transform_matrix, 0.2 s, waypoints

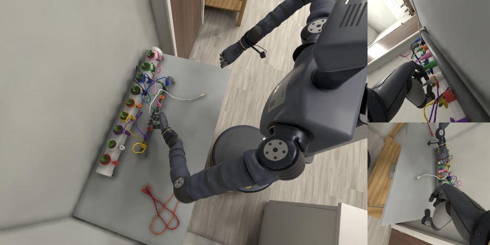R 383 -282 141, 40 -15 -91, 34 94 0, 11, tips 18 28 106, 18 66 108, 6 43 74, -10 40 66, -21 39 60. L 632 171 91, 98 13 -18, -14 99 0, 6, tips 18 -32 105, 18 -60 107, 6 -45 62, -10 -43 55, -22 -42 51. Base. Camera 249 414 1106, 19 -28 -94, -90 -43 -5
right matrix: -0.850 0.343 0.399 0.383 0.310 0.939 -0.149 -0.282 -0.425 -0.003 -0.905 0.141; gripper: 0.011; thumb: 0.018 0.028 0.106; index: 0.018 0.066 0.108; middle: 0.006 0.043 0.074; ring: -0.010 0.040 0.066; little: -0.021 0.039 0.060
left matrix: -0.174 -0.137 0.975 0.632 -0.027 0.991 0.135 0.171 -0.984 -0.003 -0.176 0.091; gripper: 0.006; thumb: 0.018 -0.032 0.105; index: 0.018 -0.060 0.107; middle: 0.006 -0.045 0.062; ring: -0.010 -0.043 0.055; little: -0.022 -0.042 0.051
base: 0.000 0.000 0.000

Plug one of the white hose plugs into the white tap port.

right matrix: -0.850 0.343 0.399 0.383 0.310 0.939 -0.148 -0.282 -0.426 -0.003 -0.905 0.141; index: 0.018 0.066 0.107; little: -0.021 0.039 0.059
left matrix: -0.171 -0.137 0.976 0.632 -0.027 0.991 0.135 0.168 -0.985 -0.003 -0.173 0.102; gripper: 0.007; thumb: 0.018 -0.031 0.106; index: 0.018 -0.061 0.107; little: -0.022 -0.042 0.050
